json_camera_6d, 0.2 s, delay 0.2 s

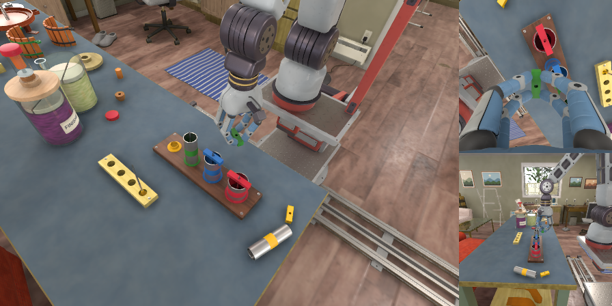R 19 -48 622, -6 64 77, -89 31 -33, 11, tips 18 -12 146, 18 15 146, -18 14 146, -18 -13 146. Camera 623, 6 -64 -77
{"arm": {"position": [0.019, -0.048, 0.622], "rotation": [0.450, 0.701, -0.554, -0.891, 0.313, -0.328], "gripper": 0.011, "thumb": [0.018, -0.012, 0.146], "index": [0.018, 0.015, 0.146], "middle": [-0.018, 0.014, 0.146], "ring": [-0.018, -0.013, 0.146]}}

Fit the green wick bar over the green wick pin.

{"arm": {"position": [-0.069, -0.071, 0.635], "rotation": [0.704, 0.571, -0.423, -0.708, 0.514, -0.485], "gripper": 0.000, "thumb": [0.018, -0.003, 0.142], "index": [0.018, 0.001, 0.141], "middle": [-0.018, 0.001, 0.141], "ring": [-0.018, -0.002, 0.141]}}
